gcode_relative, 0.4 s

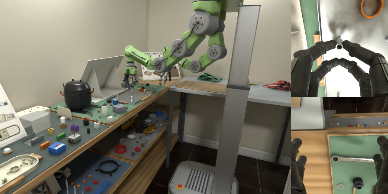R 442 -327 882, 0 0 -100, 0 100 0, 126, tips 18 -74 147, 18 74 147, -18 74 147, -18 -74 147. L 602 2 887, 1 -3 -100, -100 0 -1, 7, tips 18 11 146, 18 -12 146, -18 -6 146, -18 6 146. Base. Camera -93 1272 1248, 39 -87 -29, -91 -42 2

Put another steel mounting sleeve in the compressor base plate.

T2 G91 G1 X-0.4 Y0.2 Z-24.9 A-0.2 B0.1 C0.0 S0.0
